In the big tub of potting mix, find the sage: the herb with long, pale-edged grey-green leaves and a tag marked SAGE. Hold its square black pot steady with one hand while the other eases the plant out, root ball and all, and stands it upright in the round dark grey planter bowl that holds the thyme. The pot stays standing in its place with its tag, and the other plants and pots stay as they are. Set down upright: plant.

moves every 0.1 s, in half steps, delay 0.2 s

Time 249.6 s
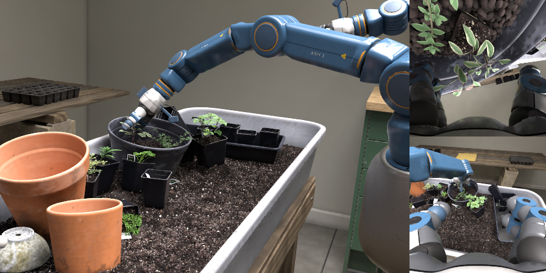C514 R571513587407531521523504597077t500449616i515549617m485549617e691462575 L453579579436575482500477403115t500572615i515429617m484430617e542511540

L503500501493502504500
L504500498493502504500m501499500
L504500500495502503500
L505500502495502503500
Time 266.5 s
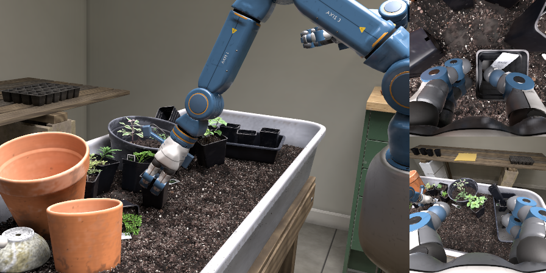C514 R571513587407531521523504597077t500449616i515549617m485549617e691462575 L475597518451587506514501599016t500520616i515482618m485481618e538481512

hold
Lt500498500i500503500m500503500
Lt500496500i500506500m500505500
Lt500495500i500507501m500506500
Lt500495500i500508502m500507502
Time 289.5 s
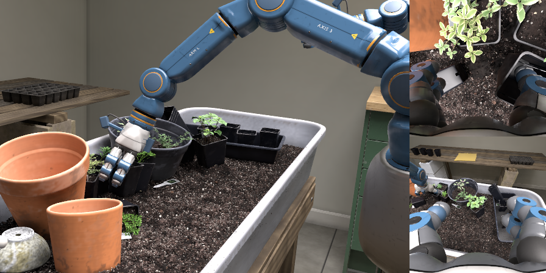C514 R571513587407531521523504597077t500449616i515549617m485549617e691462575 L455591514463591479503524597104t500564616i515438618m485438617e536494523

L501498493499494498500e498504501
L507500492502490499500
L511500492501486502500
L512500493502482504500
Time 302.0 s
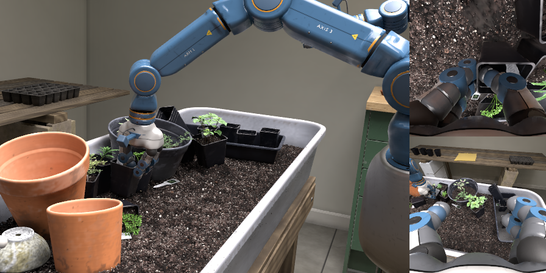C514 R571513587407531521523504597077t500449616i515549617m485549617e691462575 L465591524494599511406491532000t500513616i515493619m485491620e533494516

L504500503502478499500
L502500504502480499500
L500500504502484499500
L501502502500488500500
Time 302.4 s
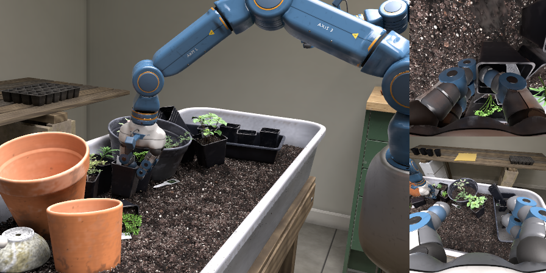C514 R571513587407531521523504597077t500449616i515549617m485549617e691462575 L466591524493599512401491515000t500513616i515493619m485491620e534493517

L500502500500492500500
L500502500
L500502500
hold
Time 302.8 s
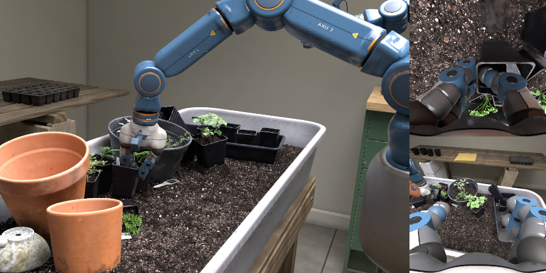C514 R571513587407531521523504597077t500449616i515549617m485549617e691462575 L466591525492599511400492505000t500513616i515493619m485491620e534493518

hold
hold
hold
Lt500498499m500501500
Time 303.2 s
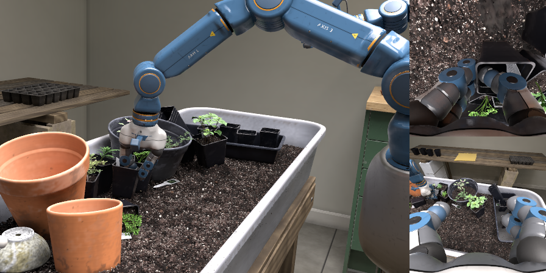C514 R571513587407531521523504597077t500449616i515549617m485549617e691462575 L466592525492599511400492505000t500513616i515492619m485491620e534494518

Lt500501500m500499499
Li500498499m500496499
Lt500502500i500496498m500496498
Lt500503500i500495498m500494500
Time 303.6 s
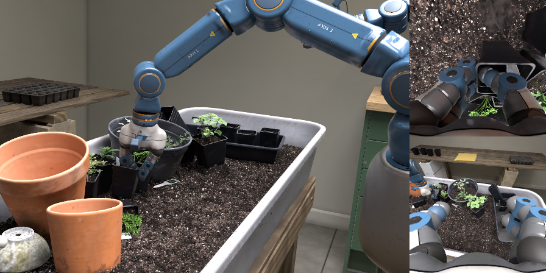C514 R571513587407531521523504597077t500449616i515549617m485549617e691462575 L466592525492599511400492505000t500513616i515492619m485490620e534494518

Lt500505500i500492499m500495499
Li500489501m500496499
Li500493500m500497499
hold
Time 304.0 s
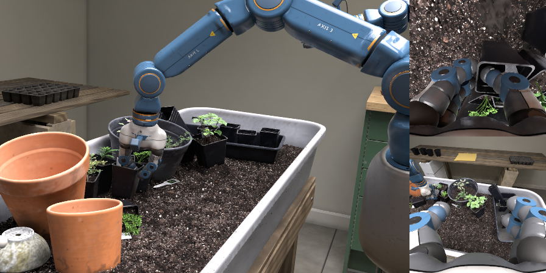C514 R571513587407531521523504597077t500449616i515549617m485549617e691462575 L466592525492599511400492505006t500516616i515490617m485486618e534494518

Li500498499
hold
Lm500499500
hold
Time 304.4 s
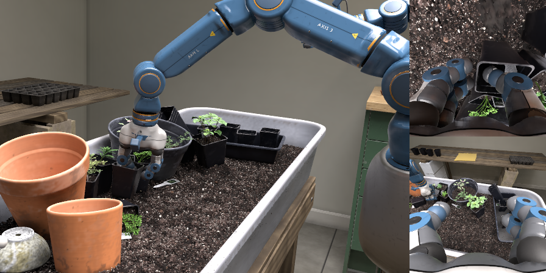C514 R571513587407531521523504597077t500449616i515549617m485549617e691462575 L466592525492599511400492505013t500519616i515484617m485483617e534494518

hold
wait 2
L500496500
L500492500
L503486501
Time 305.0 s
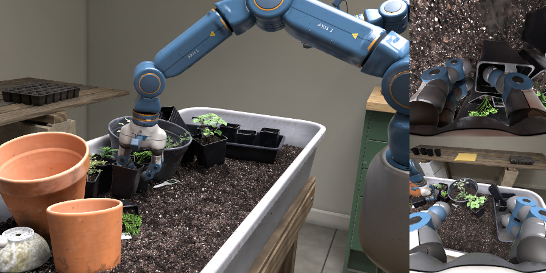C514 R571513587407531521523504597077t500449616i515549617m485549617e691462575 L466592525492599511400492505014t500519616i515483617m485483617e534494518

L504480500
L505474502
L505470502
L507468501e515480506
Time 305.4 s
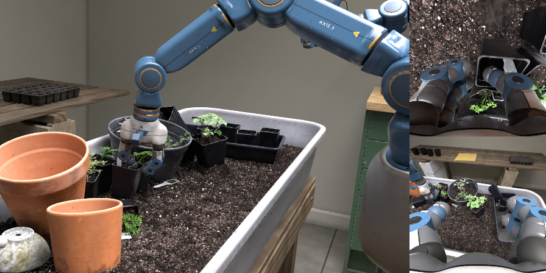C514 R571513587407531521523504597077t500449616i515549617m485549617e691462575 L466588525492599511400492505014t500519616i515483617m485483617e535492518

L509468500e515480506
L508472498
L510476497
L507486496500498500500
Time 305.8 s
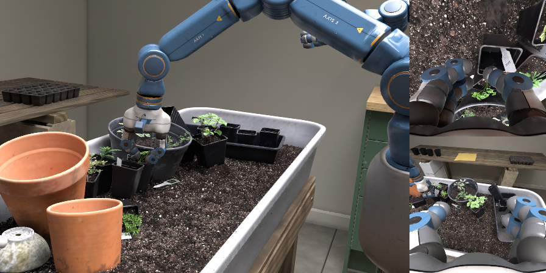C514 R571513587407531521523504597077t500449616i515549617m485549617e691462575 L468581525492599511400491505014t500519616i515483617m485483617e538487519

hold
hold
L501498497499508503500t500502500i500498500m500498500
L502494495498514508500t500507500i500492500m500492500
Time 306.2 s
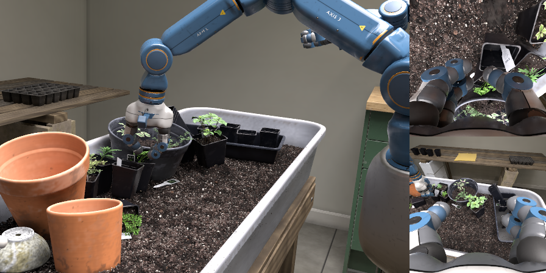C514 R571513587407531521523504597077t500449616i515549617m485549617e691462575 L469579525492599511400491504014t500519616i515483617m485483617e539484519

L504492491495520512500t500513500i500487500m500487500
L504490486492526515500t500517500i500483500m500483500
L503490485491530516500t500519500i500481500m500481500
L504490486492530518500t500519500i500480500m500480500
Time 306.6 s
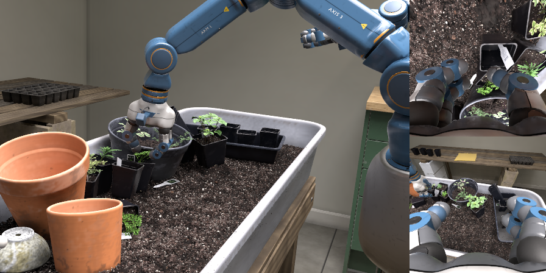C514 R571513587407531521523504597077t500449616i515549617m485549617e691462575 L470578523486599510403485517029t500527616i515475617m485475617e541481518

L504490486492530518500t500517500i500481500m500482500
L505490484492530518500i500487500
L505490484493530517500
L503490485491532516500
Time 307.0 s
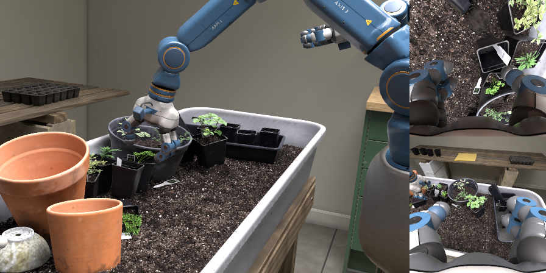C514 R571513587407531521523504597077t500449616i515549617m485549617e691462575 L470576520475597508412474540070t500547616i515455617m485455618e544475515

L503490485491532516500
L505490484492530518500
L506490485493530517500
L503490485493530517500
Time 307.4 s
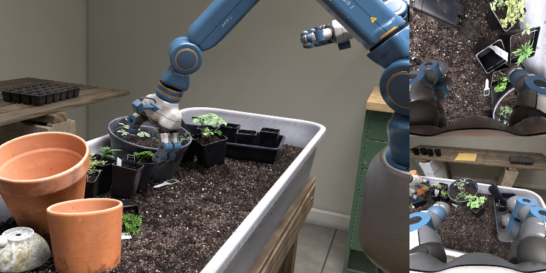C514 R571513587407531521523504597077t500449616i515549617m485549617e691462575 L471574517465593509428467561079t500551616i515450617m485450617e546470509

L502494483492530518500
L501500481492530518500
L500504479491532516500
L499508478492532515500
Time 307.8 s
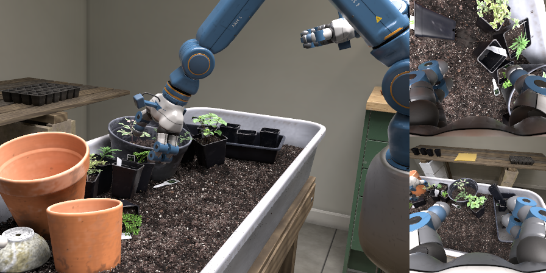C514 R571513587407531521523504597077t500449616i515549617m485549617e691462575 L472572514455588513450463578079t500552616i515450617m485450617e547466499

L497512479493530517500
L496512475492530518500
L496512477492532518500
L497512479493532517500
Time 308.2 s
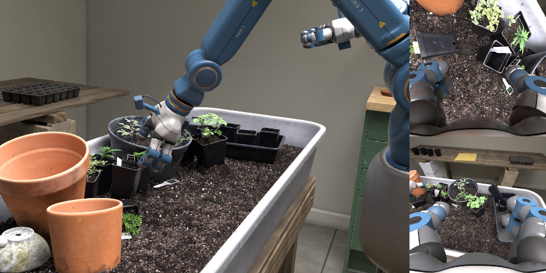C514 R571513587407531521523504597077t500449616i515549617m485549617e691462575 L472575509447583519475463590079t500552616i515450617m485450617e545468484

L497514479493530517500
L496514477493530517500
L496514477493530517500
L496514477493532517500
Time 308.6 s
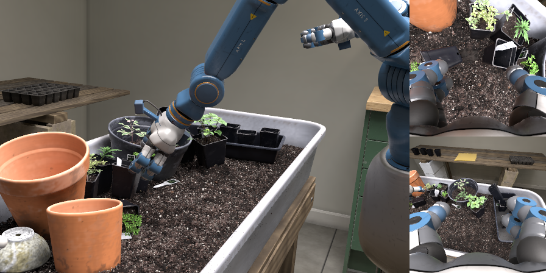C514 R571513587407531521523504597077t500449616i515549617m485549617e691462575 L471578504442577527502468595079t500552616i515450617m485450617e543472469

L496514477493532517500e501534440
L496514477493530517500e502536442
L497514479492530518500
L496514477492532518500
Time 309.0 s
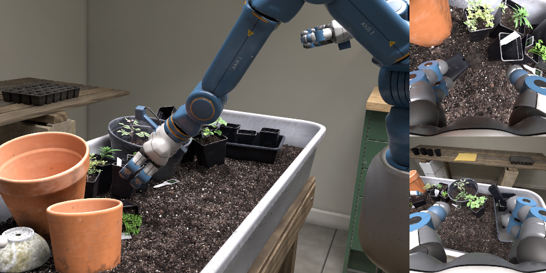C514 R571513586407531521523504597077t500449616i515549617m485549617e691462575 L470581499440571537529475593079t500552616i515450617m485450617e543480456

L496514477493532517500
L496514477493532517500
L497514479493532517500
L496514477492530518500
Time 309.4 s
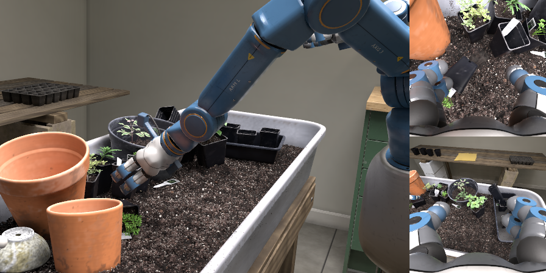C514 R571513587407531521523504597077t500449616i515549617m485549617e691462575 L469584494441565548553486584079t500552616i515450617m485450617e545490441

L496512477492524515500e538594436
L497510481495520512500e526564463
L498508488497520511500e512532484
L500506491496516509500e507518492
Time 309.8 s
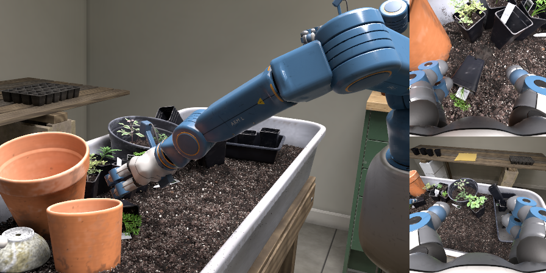C514 R571513586407531521523504597077t500449616i515549617m485549617e691462575 L468587489444562556570498572079t500552616i515450617m485450617e553511423

L499502494497510506500e503510496
L501500497499506503500
L500500500
hold
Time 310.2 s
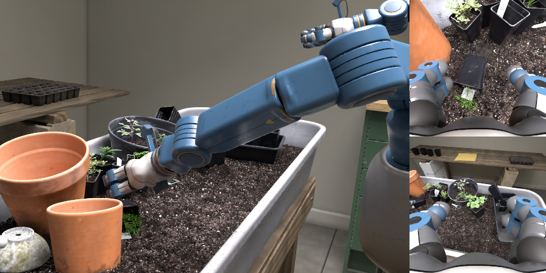C514 R571513586407531521523504597077t500449616i515549617m485549617e691462575 L468588487447560560576504564079t500552616i515450617m485450617e555516421

hold
hold
L494512497500502500500e495512503
L485526492500504500500e491528505
Re500500500 L482530492500506500500
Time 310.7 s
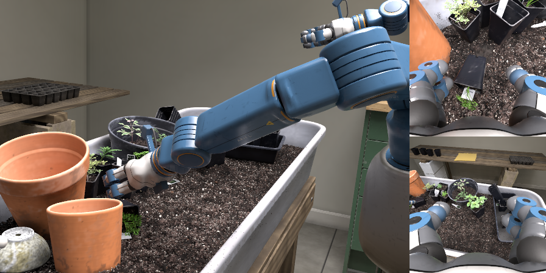C514 R571513587407531521523504597077t500449616i515549617m485549617e691462575 L468588487447560560577504564079t500552616i515450617m485450617e555516421

L485530492500506500500
L487528493
L493528495500502500500
L496522497
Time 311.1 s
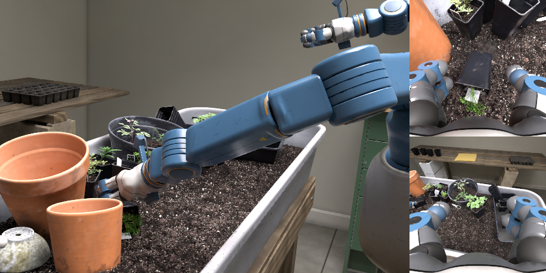C514 R571513586407531521523504597077t500449616i515549617m485549617e691462575 L465594485449560562579504561079t500552616i515450617m485450617e553524422

L499520498
L499518498
L499518498
L502520499
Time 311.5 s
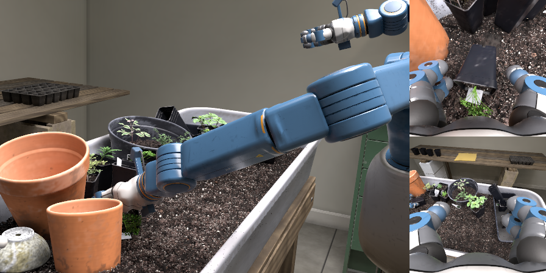C514 R571513587407531521523504597077t500449616i515549617m485549617e691462575 L463599485450560563580504560079t500552616i515450617m485450617e552529422

L502520499
L499518498
L499518498
hold
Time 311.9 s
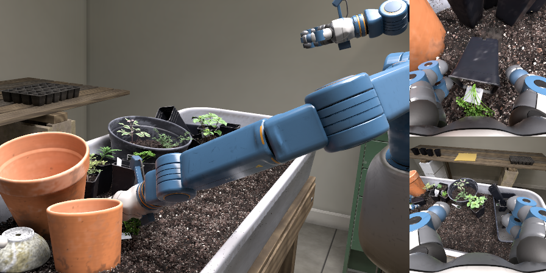C514 R571513587407531521523504597077t500449616i515549617m485549617e691462575 L463604484450560563580504560079t500552616i515450617m485450617e552533423

hold
hold
hold
L499498503500506500500t500498500i500503500m500503500
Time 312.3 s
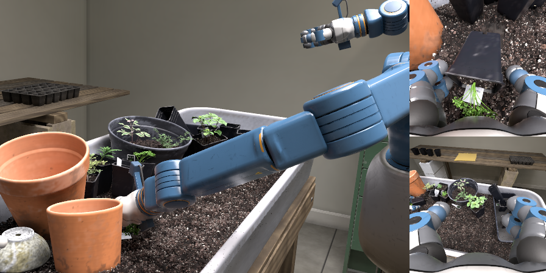C514 R571513587407531521523504597077t500449616i515549617m485549617e691462575 L463606484450560563580504560079t500552616i515450617m485450617e552535423

L498496505500512500500t500496500i500505500m500505500
L498496505500512500500i500505500m500505500
L497498504500510500500t500496500i500505500m500505500
Lt500495500i500505500m500505500
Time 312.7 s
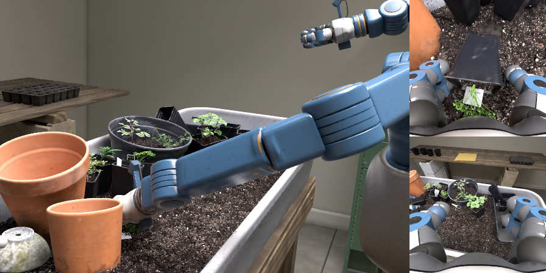C514 R571513587407531521523504597077t500449616i515549617m485549617e691462575 L463606485454560565583504556075t500550616i515452617m485453617e551536424

L500498500i500505500m500505500
Lt500495500i500505500m500505500
Lt500495500i500505500m500505500
Lt500495500i500505500m499500500
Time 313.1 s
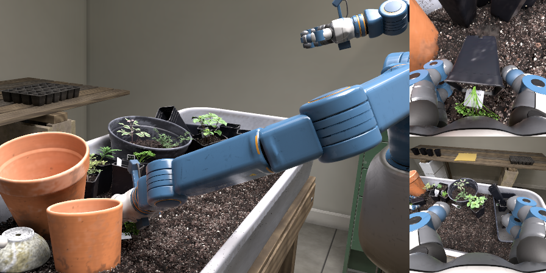C514 R571513587407531521523504597077t500449616i515549617m485549617e691462575 L463605485456560567585504553065t500545616i515457617m485457617e551537424

Lt500495500i500505500m500499500
Lt500495500i500505500
Lt500499500i500505500
Lt500497499i500502500m500503500
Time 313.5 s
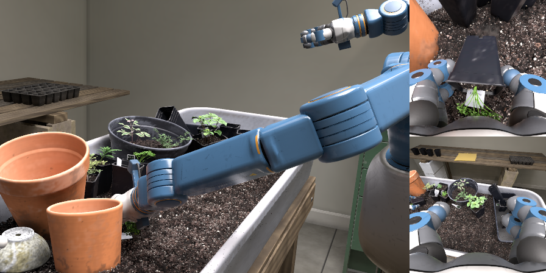C514 R571513587407531521523504597077t500449616i515549617m485549617e691462575 L463605485456560567585504553057t500540616i515463617m485458617e551537424

Lt500493498i500505499m500506499
Lt500489497i500508498m500509499
Lt500489497i500509498m500509499
L500498500t500489497i500510497m500509498
L502488504496500500500t500489497m500509498
L504476507490502499500
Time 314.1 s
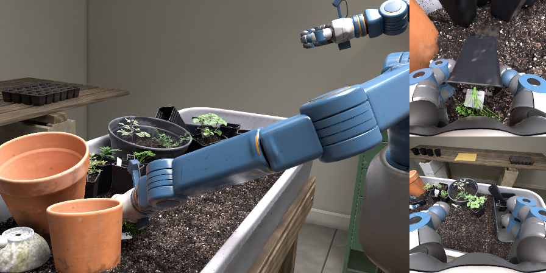C514 R571513587407531521523504597077t500449616i515549617m485549617e691462575 L463605485456560567585504553053t500537616i515464617m485461617e551537424

L508466510485502497500i500509498
L509464513479502495500
L508468514477502495500
L506476515474504494500
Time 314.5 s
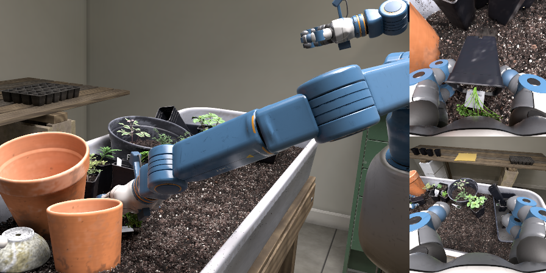C514 R571513587407531521523504597077t500449616i515549617m485549617e691462575 L464601487457565563585506552053t500537615i515464617m485461617e549527425

L506484515471504493500
L504486516471504493500e470426562
L504486516471502493500
L506486515471502493500
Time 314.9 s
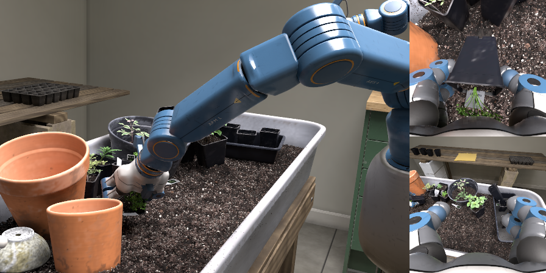C514 R571513587407531521523504597077t500449616i515549617m485549617e691462575 L465596490462578550587512548053t500538616i515464617m485461617e542507435

L504486516472504495500
L504486516471504493500
L506486515471502493500
L504486516471502493500
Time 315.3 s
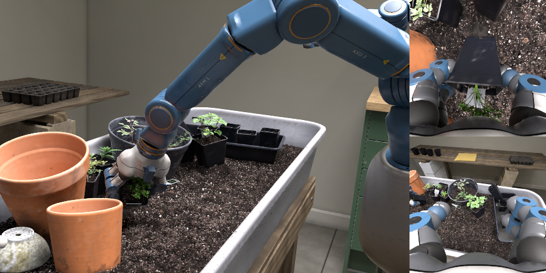C514 R571513587407531521523504597077t500449616i515549617m485549617e691462575 L466593494467588533589518542053t500538616i515464617m485461617e536494451

L504490516471504493500
L501492515469504494500
L500498513469504494500
L500500516471504493500
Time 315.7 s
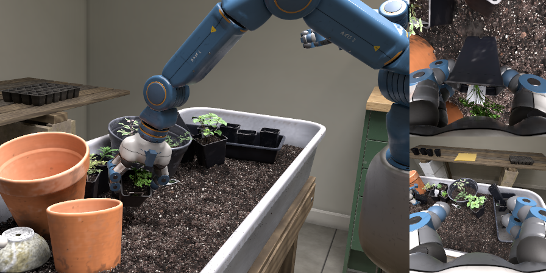C514 R571513587407531521523504597077t500449616i515549617m485549617e691462575 L467591498472595513591522536053t500538616i515464617m485461617e534486468

L500504516472502495500
L500504516472502495500
L500504516471504493500
L500502516471504493500
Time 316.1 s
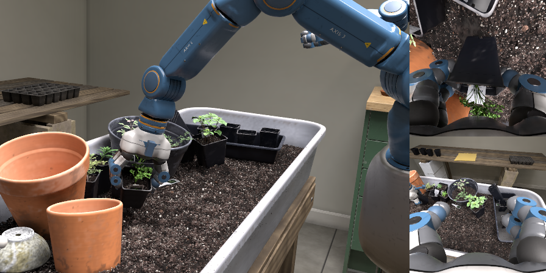C514 R571513587407531521523504597077t500449616i515549617m485549617e691462575 L467591501477597492593524528053t500538616i515464617m485461617e531486480

L501502515472502495500
L500504513472502495500
L498506513477502495500
L496508509482502496500
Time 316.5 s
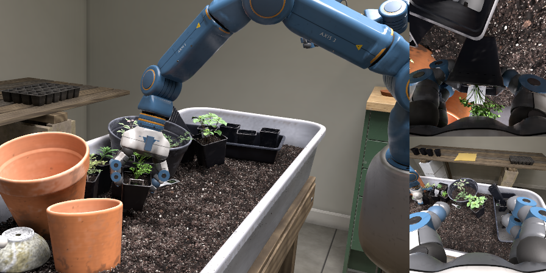C514 R571513587407532521523504597077t500449616i515549617m485549617e691462575 L467592504481594472595525521053t500538616i515464617m485461617e529490491

L496508505485502497500
L496508505490502499500e493524513
hold
hold
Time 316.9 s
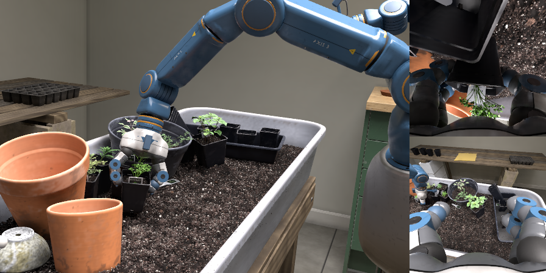C514 R571513587407532521523504597077t500449616i515549617m485549617e691462575 L466593506484590459596525516053t500538616i515464617m485461617e527496499

L502498499500500500500
hold
L501500502
L500504500498500501500
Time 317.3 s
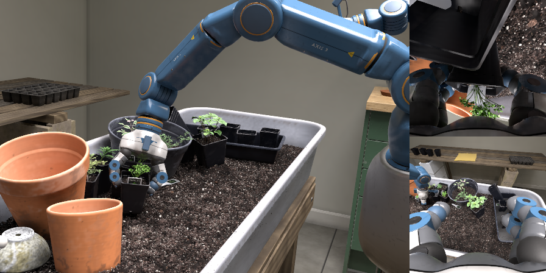C514 R571513587407531521523504597077t500449616i515549617m485549617e691462575 L466594507484589457596525514053t500538616i515464617m485461617e527498499

L500508500499500503500
L500510500499500503500
L502508499499500503500
L502506499499500503500
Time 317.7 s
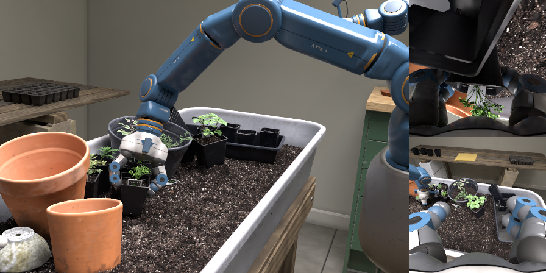C514 R571513587407531521523504597077t500449616i515549617m485549617e691462575 L466596507483588456596526514053t500538616i515464617m485461617e527499499

L499506498
L500506500
L500504500499500503500
L500504500
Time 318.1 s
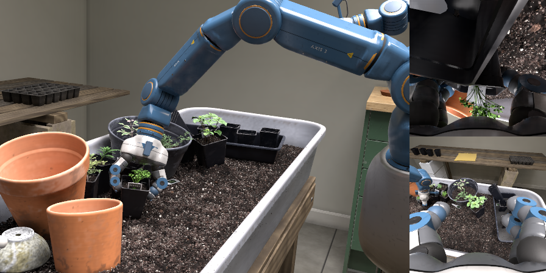C514 R571513587407531521523504597077t500449616i515549617m485549617e691462575 L466597507482588456595527514053t500538616i515464617m485461617e526500500

L500504500500500500500
hold
hold
Lt500494499i500505499m501505499
L500502500t500501500i500501500m500501500
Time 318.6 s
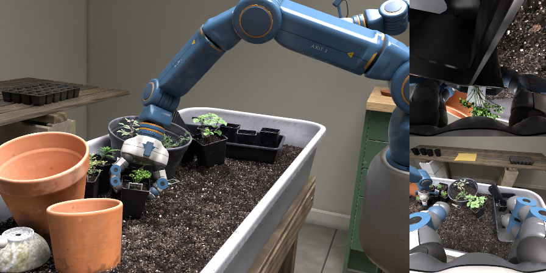C514 R571513587407531521523504597077t500449616i515549617m485549617e691462575 L466597507481587455595528514053t500538615i515464617m484461617e526500500

Li500499500m500499500
Lt500502500i500498500m500498500
Lt500502500i500497500m500497500
Lt500503500i500497500m500497500
L500498500t500509500i500491500m500492500
Lt500509500i500491500m500492500
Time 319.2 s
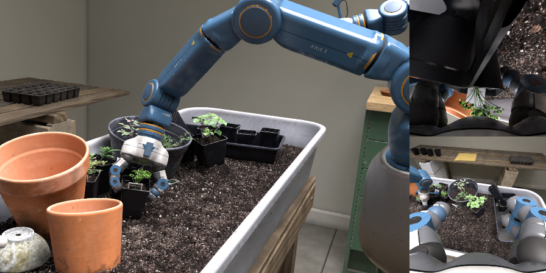C514 R571513587407531521523504597077t500449616i515549617m485549617e691462575 L466598507481587455595528514057t500540616i515462617m484459617e526500500

Li500492500m500495500
Lt500504500
hold
hold
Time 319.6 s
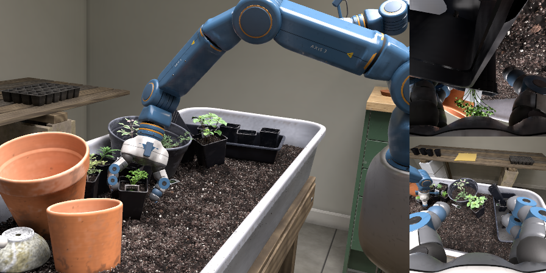C514 R571513587407531521523504597077t500449616i515549617m485549617e691462575 L466598507481587455595528514073t500548616i515454617m484452617e526500500

L498492496
L497482495
L500474496
L503468496
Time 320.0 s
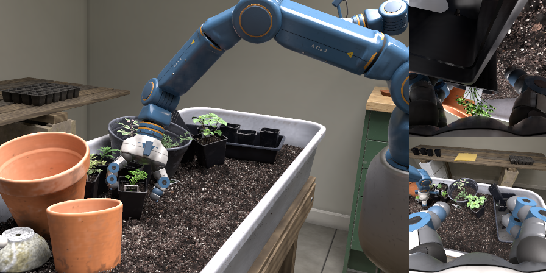C514 R571513587407531521523504597077t500449616i515549617m485549617e691462575 L466596507481587455595528514076t500550616i515452617m484452617e527499500

L506460494
L507450492
L510436490
L516426487502500504500
